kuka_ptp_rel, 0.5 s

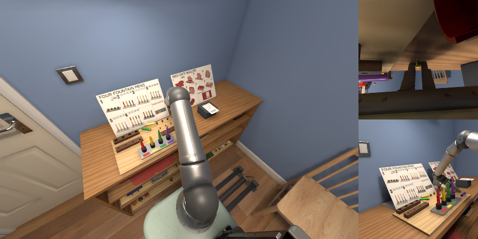R joints 21 61 2 74 -36 88 -30, 481 -292 17, -70 -36 -62, 46 -89 0, 11. Torso joints 476. Base. Camera 1 107 690, 59 -37 -71, -53 -85 0

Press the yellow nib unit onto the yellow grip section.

PTP_REL {A1 3.77, A2 -11.87, A3 5.74, A4 6.96, A5 1.74, A6 -1.11, A7 -16.13}
GRIP(0.4)
